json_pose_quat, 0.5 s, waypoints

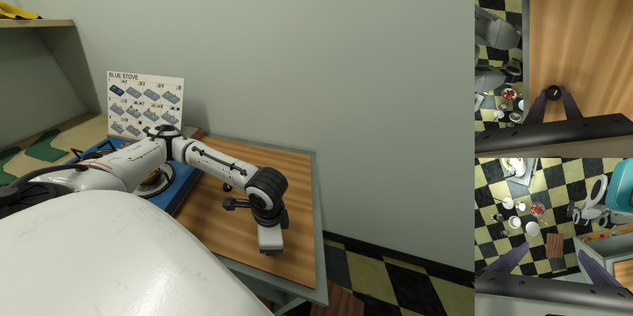R 220 -381 211, 0 0 -100, 0 100 0, 128. L 332 102 30, 9 -11 -99, 79 61 0, 36. Base. Head 40 41. Camera 134 54 519, 57 48 -66, 64 -76 0
{"right": {"position": [0.220, -0.381, 0.211], "rotation": [0.000, 0.000, -1.000, 0.000], "gripper": 0.128}, "left": {"position": [0.332, 0.102, 0.030], "rotation": [0.066, 0.440, 0.895, -0.031], "gripper": 0.036}, "base": [0.000, 0.000, 0.000], "head": [0.700, 0.720]}

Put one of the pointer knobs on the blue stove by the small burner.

{"left": {"position": [0.332, 0.101, 0.045], "gripper": 0.024}}
